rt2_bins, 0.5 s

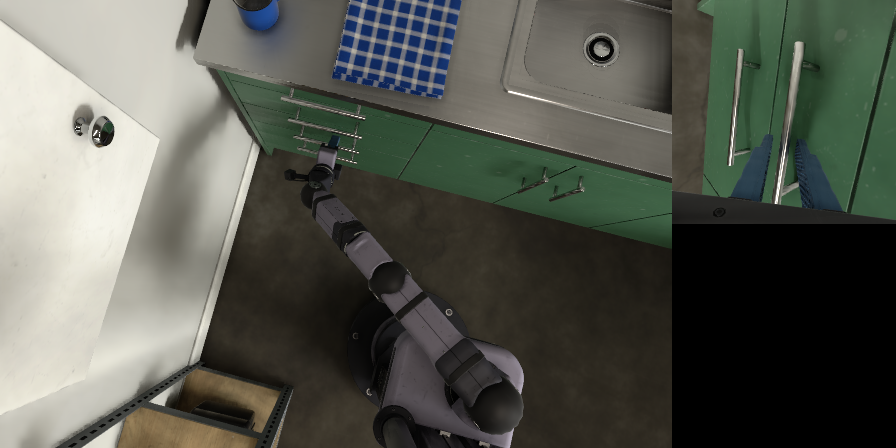R 585 450 32, 70 0 -71, 71 0 70, 30. Camera 225 346 1308, 10 3 -99, 25 -97 0

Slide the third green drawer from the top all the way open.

0 128 128 128 128 128 128 255
